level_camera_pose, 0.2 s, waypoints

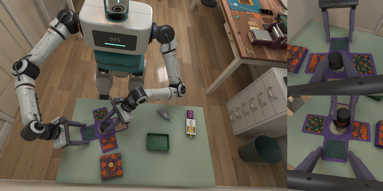R -212 844 219, 53 83 19, 35 0 -94, 83. L -110 802 250, -62 70 -36, -50 0 87, 38. Base. Camera 861, 10 87 48, 99 -11 0
R447711305553583519535500406083 L472701312438570464450500587038 B500500500

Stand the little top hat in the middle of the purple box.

R447711305553583520535500406080 L471702313437570466452500588035
